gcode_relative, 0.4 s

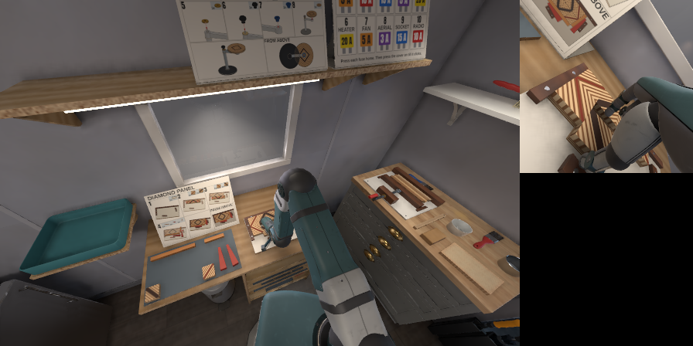R 479 251 53, 22 0 -98, 77 61 17, 43, tips 15 6 125, 14 85 125, 6 44 65. Base. Camera 19 191 942, 69 15 -70, 21 -98 0

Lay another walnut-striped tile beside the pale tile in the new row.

G91 G1 X9.9 Y5.1 Z-0.3 A2.9 B-2.8 C-1.1 S40.5
M100 (thumb) 0.3 1.3 0.0
M100 (index) 1.0 -0.2 0.0
M100 (middle) 0.0 -0.2 5.4
